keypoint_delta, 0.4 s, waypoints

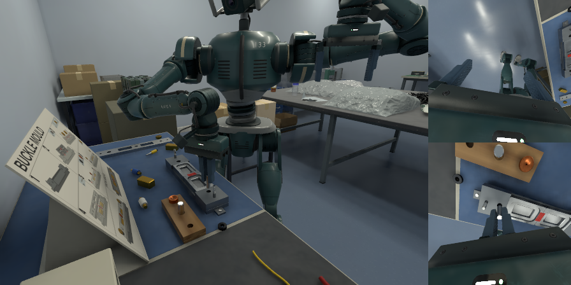R -25 310 538, 1 100 1, -87 0 50, 10. L 332 58 602, 0 100 0, -99 0 17, 110. Base. Camera 1188, -1 36 93, 100 3 0

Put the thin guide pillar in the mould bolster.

R501514499490501505508501495 L500500500500499500500501500 B500500500
